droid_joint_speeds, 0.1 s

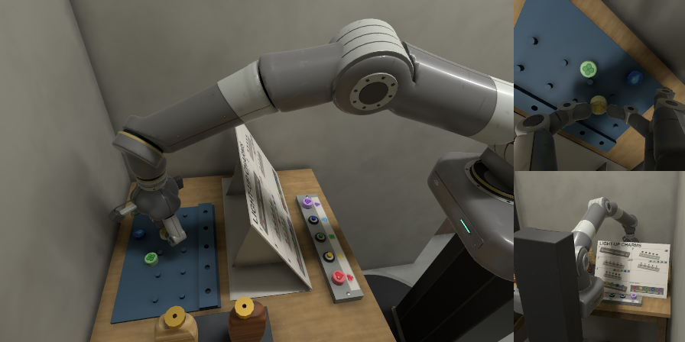R joints -10 66 -16 56 -4 67 20, 793 22 875, 4 -4 -100, 73 -68 5, 22, tips 0 -24 158, 30 104 173, 0 21 160, -30 108 170. Torso joints 808. Base. Camera 559 452 1451, 2 -77 -64, -100 -6 4

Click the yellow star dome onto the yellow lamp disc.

[-0.03, -0.24, 0.03, 0.17, -0.09, 0.07, -0.23, 0.95, 0.000, 0.000, 0.000, 0.000, 0.000, 0.000, 0.000, 0.000, 0.000, 0.000, -0.022, 0.013, 0.000, 0.000, 0.000, 0.00]
